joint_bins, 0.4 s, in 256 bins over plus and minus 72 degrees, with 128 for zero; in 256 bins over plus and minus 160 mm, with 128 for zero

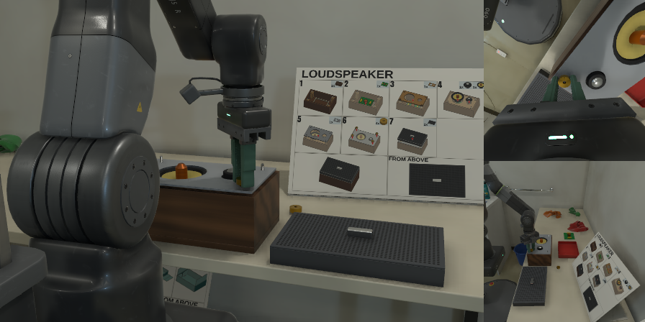R joints -2 23 110 0 48 -131, 414 -50 124, 0 0 -100, 73 68 0, 24. Torso joints 411. Base. Camera -392 -328 381, 91 32 -26, 32 -95 -1

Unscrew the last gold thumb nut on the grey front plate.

128 128 128 128 128 75 78 128 128 128 128
